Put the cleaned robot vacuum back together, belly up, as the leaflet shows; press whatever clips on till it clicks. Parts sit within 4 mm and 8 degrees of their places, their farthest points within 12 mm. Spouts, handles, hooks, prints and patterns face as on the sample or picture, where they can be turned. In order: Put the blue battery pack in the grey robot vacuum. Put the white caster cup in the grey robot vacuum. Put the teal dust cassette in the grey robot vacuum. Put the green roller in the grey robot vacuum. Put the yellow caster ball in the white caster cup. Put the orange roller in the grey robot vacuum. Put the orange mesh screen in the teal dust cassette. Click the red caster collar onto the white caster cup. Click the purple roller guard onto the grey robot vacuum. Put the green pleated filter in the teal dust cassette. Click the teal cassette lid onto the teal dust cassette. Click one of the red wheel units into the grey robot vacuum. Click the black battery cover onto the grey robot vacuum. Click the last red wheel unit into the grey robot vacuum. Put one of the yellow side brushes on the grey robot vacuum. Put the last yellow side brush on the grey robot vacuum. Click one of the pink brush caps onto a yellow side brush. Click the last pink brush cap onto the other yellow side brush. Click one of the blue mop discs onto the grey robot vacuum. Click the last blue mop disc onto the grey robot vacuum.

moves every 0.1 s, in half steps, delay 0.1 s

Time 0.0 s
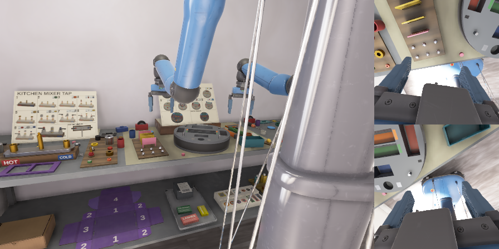C516 R570551497500600500600500495094e602508425 L470551489500600500600500495094e500515419

hold
E490499
E465496
E432493
E407490
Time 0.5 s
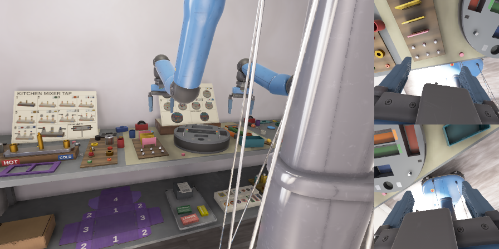C516 R570551497500600500600500495094e602508425 L470551489500600500600500495094e500515419

E398489
E411490
E441494
hold
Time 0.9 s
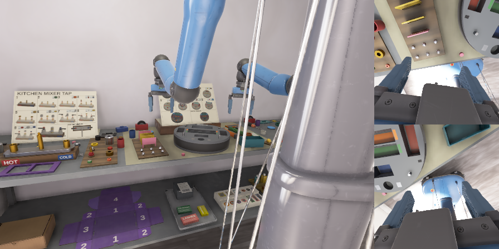C516 R570551497500600500600500495094e602508425 L470551489500600500600500495094e500515419

hold
hold
hold
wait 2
R533504486500500500460 L515508511498488498460
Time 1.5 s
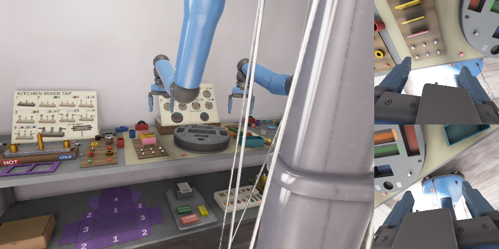C516 R570551497500600500600500495094e602508425 L470551489500600500600500495094e500515419

R567508473500500500460 L527516525494476498460
R588510466500500500460 L536518532496470500460
R598510463500500500460 L538518536500468502460
R602512461502500500471 L538520536502466502460
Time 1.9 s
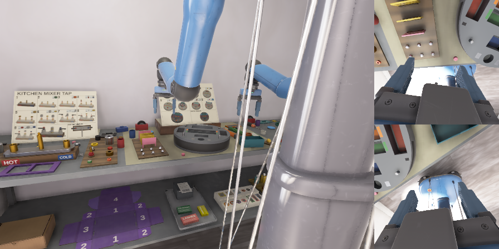C516 R585553491500600500600500495065e610514416 L476555495501600497599500513068e501513423

R598512461 L536520534502466500463
R596510461502500500500 L536520534504466500500
R596510461 L534520536504466502500
R598512461502500498500 L536520536502466502500
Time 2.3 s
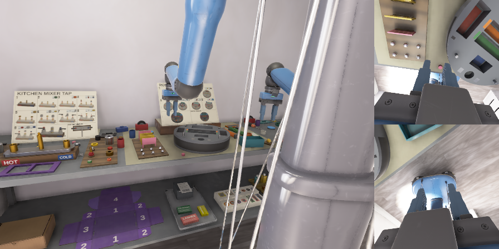C516 R607555483499600502600501495043e619519404 L484559503500600499592500538024e504512427

R600512463 L536520536502468500500
R600512463498500498500 L534518532502470500500
R598512461 L527514527500470500500
R598510461498500498500 L515508515500454500500
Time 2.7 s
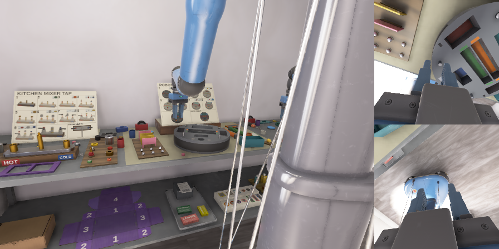C516 R626557475500600502600501495043e622521397 L491563510500600500582500557024e505510431

R598510461498500498500 L504502504500436500500
R598510459 L498500500502428500500
R596510461498500498500 L498498500502426500500
R598512461 L500498498500426500500
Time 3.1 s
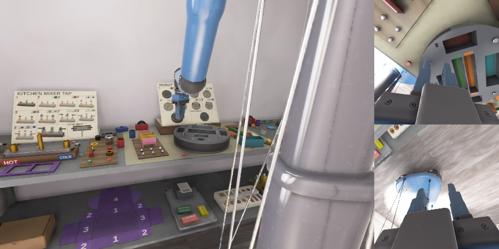C516 R650560465500600501600500495043e626522392 L493565512500600500544500590024e506509433

R600512461 L500498500500430500500
R600512463 L500500500500456500500
R600510465
R600510463
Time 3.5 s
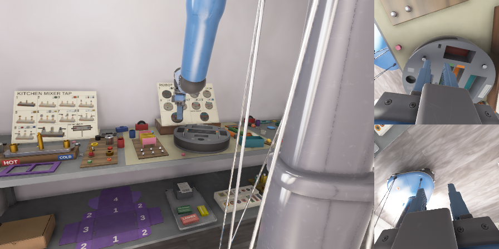C516 R669563458500600500600500495043e628522391 L493564512500600500506500600024e506509433

R598510461
R598512463
R596510465
R585508470
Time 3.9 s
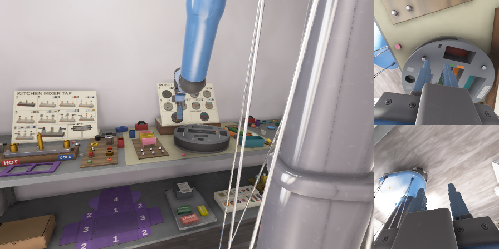C516 R690565449500600500600500495043e635521393 L493564512500600500505500600024e506509433

R567506477
R535502486
R512500495
R500500500
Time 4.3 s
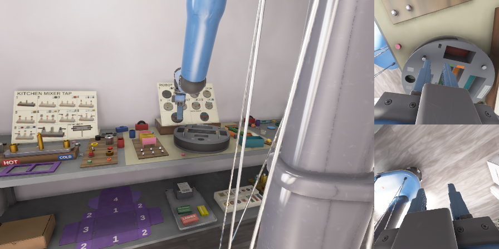C516 R705567444500600500600500495043e642519395 L493564512500600500505500600024e506509433

hold
hold
hold
B501500500
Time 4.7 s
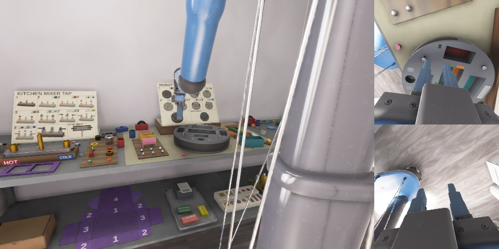C516 R705567444500600500600500495043e642519396 L492564512500600500505500600024e506509433

B503501502
B506502504
B510504507
B514505509
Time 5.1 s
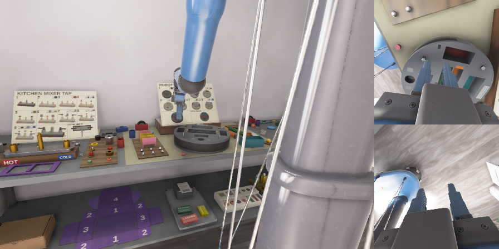C516 R704567447500600500600500496043e641519399 L491564512500600500504500600024e504509435

B517506510
B520507512
B523508514
B525509516
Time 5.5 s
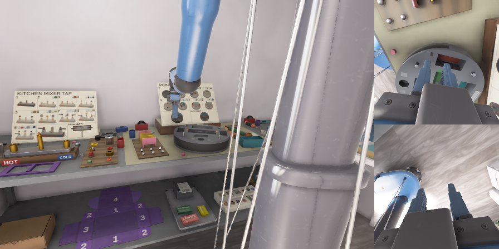C516 R699567458500600500600500499043e638519407 L485564517500600500502500600024e501509439

B527510517
B529511519
B531511520
B533512521
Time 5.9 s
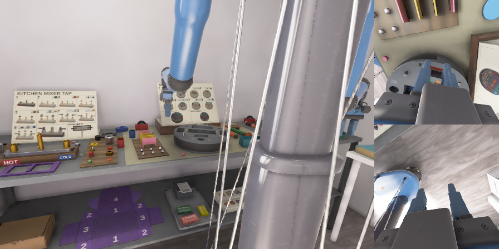C516 R689567479500600500600500505043e630519427 L471564526500600500496500600024e490509450

B535513522
B536513522
B536513523
B537514523
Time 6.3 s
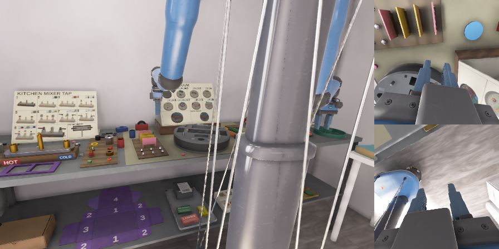C516 R677567500500600500599500511043e623519442 L457564534500600500490500599024e482509458

B537514524
B537514523
B536513523
B535513522
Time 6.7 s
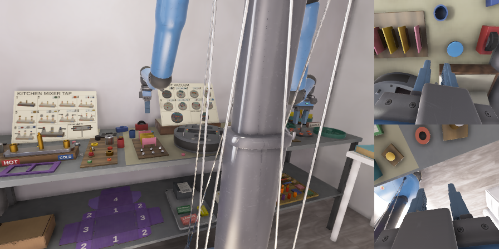C516 R659567527500600500598500519043e608519467 L437564543500600500482500598024e467509471

B534512522
B533512521
R500498498 B532511520
B530511519
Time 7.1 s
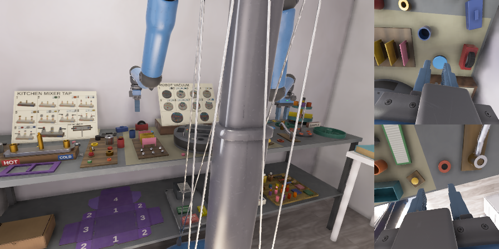C516 R645567545500600500597500525043e599519480 L423564548500600500476500597024e458509477

B527510517
B524509516
B522508514
B519507512
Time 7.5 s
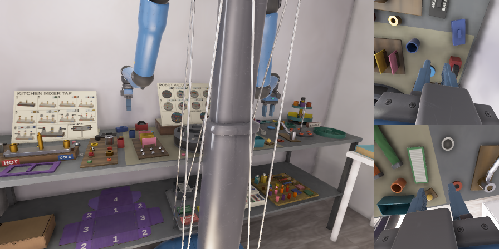C516 R631567562501600500595499530043e589519494 L409565553500600499471501596024e448509483

B516505510
B512504508
B510503506
B506502504
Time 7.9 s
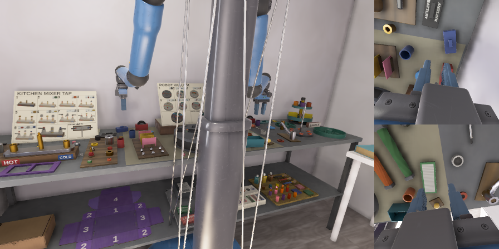C516 R622567571500600500594499533043e583519502 L401565555500600500468500595024e442509487

hold
hold
hold
hold
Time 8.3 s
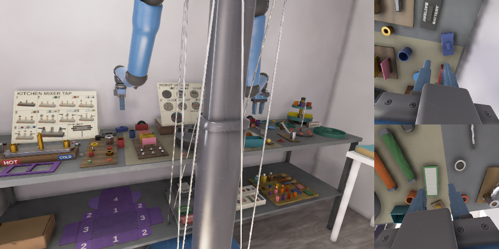C516 R621567573500600500594499534043e581519504 L399565555500600500467500594024e441509487

hold
hold
hold
R500508500e500508500 L500508500e500508500
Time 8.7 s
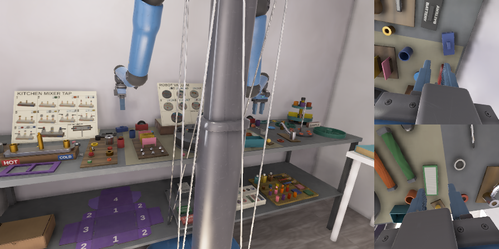C516 R621567573500600500594500534043e581519504 L399564555500600500467500594024e441509487

R501522498e500524500 L501522498e500524500
R501534498e500536500 L501534498e500536500
R500536500e500540500 L500536500e500540500
R499528502e500532500 L499528502e500530500
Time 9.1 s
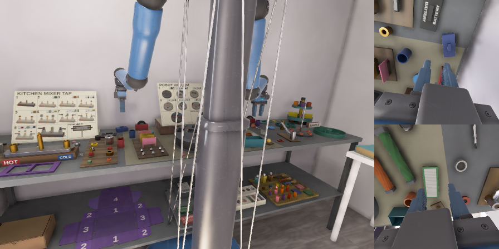C516 R621571573500600500594500534043e581523504 L399569555500600500467500594024e441513487

R500514500 L500514500
R500502500 L500502500
hold
hold
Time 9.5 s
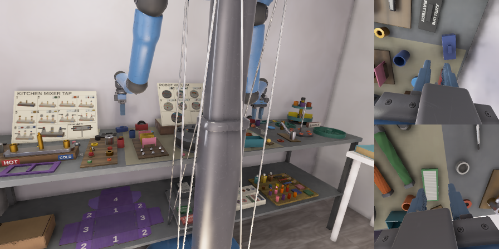C516 R621575573500600500594500534043e581527504 L399573555500600500467500594024e441517487

hold
R521476507 L495488509500488500500
R541452515 L487476519500476500500
R545448516 L485470524500470500500
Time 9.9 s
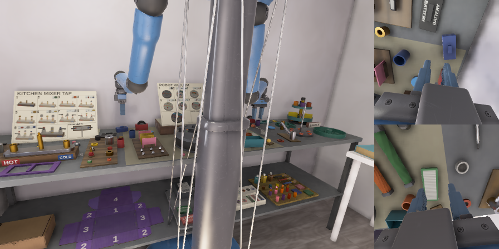C516 R622573573500600500594500534043e582527505 L399572556500600500464500593024e441516488

R538458513 L486472523500470500500
R523474508 L486472521500472500500
L487474519500474500500
L492484512500484500500
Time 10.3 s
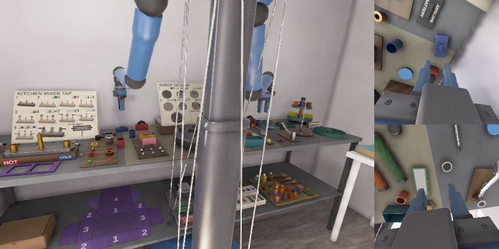C516 R630564576500600500594500534043e588524511 L395566561500600500444500583024e437512493

hold
hold
hold
hold
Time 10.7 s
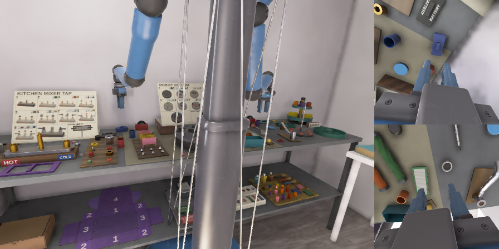C516 R630564576500600500594500534043e588524511 L394564562500600499438500579024e436511495

hold
R500504500 L500504500
R500518500e500518500 L498518499e501518498
R499534497e500536500 L500534500e501536498
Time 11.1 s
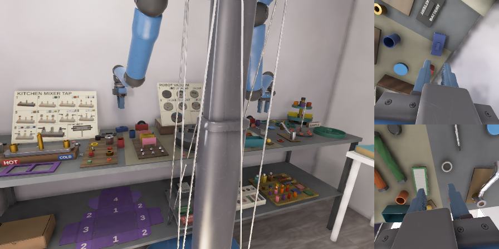C516 R630565576500600500594499534043e588524511 L394565562500600500438500579024e436511495

R499542497e500544500 L500544500e501546498
R500542500e501542503 L500542500e500544500
R502534501e501538503 L500532500e500540500
R500518500e501522503 L500516500e500524500
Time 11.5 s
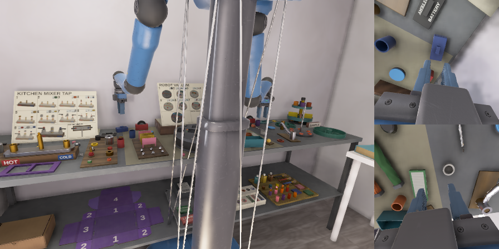C516 R630574576500600500594500534043e587533511 L394574562500600500438500579024e436519495

hold
hold
hold
hold
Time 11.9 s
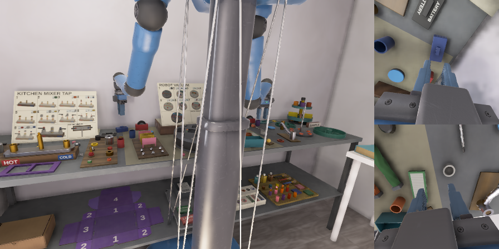C516 R630575576500600500594500534043e588536511 L394575562500600500438500579024e436522495

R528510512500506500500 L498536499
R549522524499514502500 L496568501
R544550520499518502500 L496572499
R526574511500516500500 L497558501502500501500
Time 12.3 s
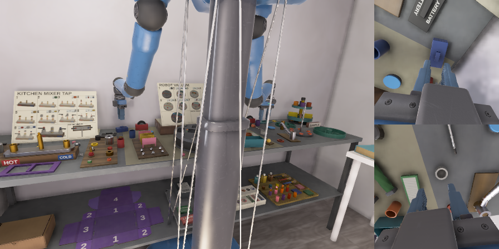C516 R638581580499600500597501525043e592533515 L394586562500600499438501579024e436522495

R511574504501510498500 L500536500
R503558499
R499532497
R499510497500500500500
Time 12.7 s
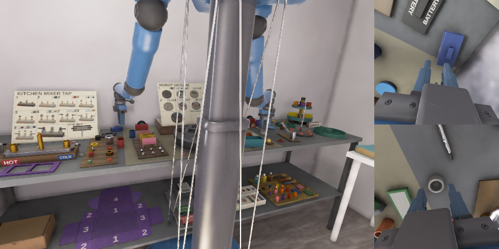C516 R639594580500600500598500521043e593533515 L394591562500600500438500579024e436522495

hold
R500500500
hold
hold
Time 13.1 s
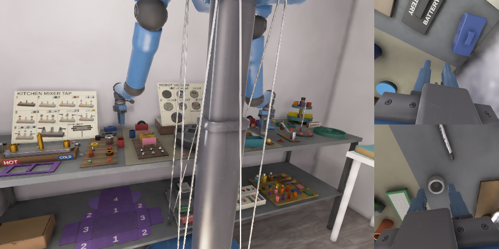C516 R639594580500600500598500521043e593533515 L394591562500600500438500579024e436522495

L491484497
L479470493500498500500
L460476488
L444492484
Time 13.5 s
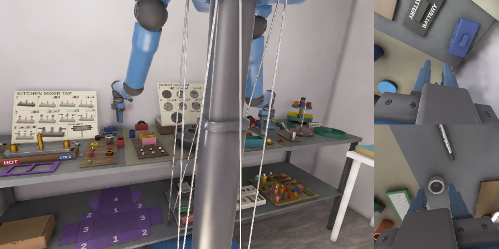C516 R639594580500600500598500521043e593533515 L390587561500600500438500578024e435521495

L436502482500498500500
L438506482
L460516488
L480522495
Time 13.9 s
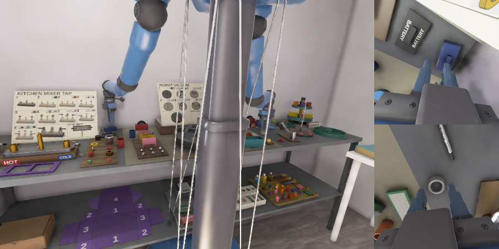C516 R639594580500600500598500521043e592533515 L377589558500600500437500578024e426516496

L492516497
hold
hold
hold
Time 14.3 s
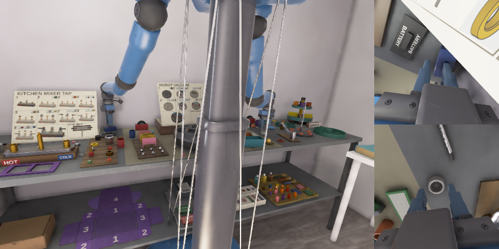C516 R639594580500600500598500521043e592533515 L376591557500600500437500578024e425515497

hold
R500498500 L500498500
R500498500e500514500 Le501516498
R500498500e500526500 Le503530497
Re500534500 Le503540497
Re501534503 Le503538497
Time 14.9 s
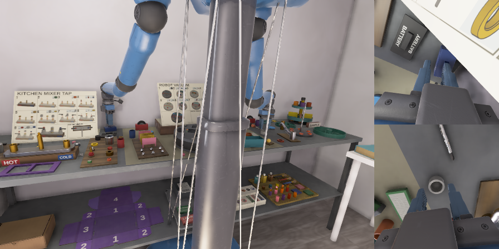C516 R639594580500600500598500521043e592535515 L376591557500600500437500578024e426518496

Re501534503 Le503538499
Re501530503 Le500534500
R500500500e501526503 L500500500e500526500
R500502500e501518503 Le499518502
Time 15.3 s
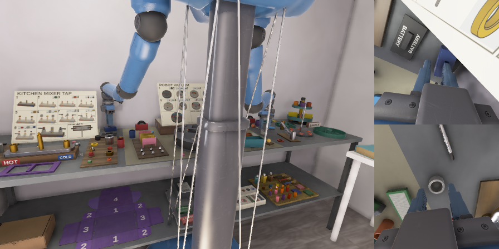C516 R639594580500600500598500521043e593544516 L376591557500600500437500578024e426528495

hold
hold
L501500498
hold
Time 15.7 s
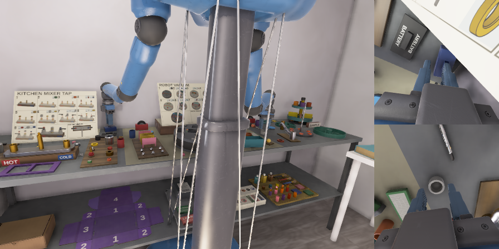C516 R639594580500600500598500521043e593545516 L376590557500600500437500578024e427529495

hold
R500514500 L496504511498512499500
R500526500 L492510523498524499500
R499528502 L491514526500528500500
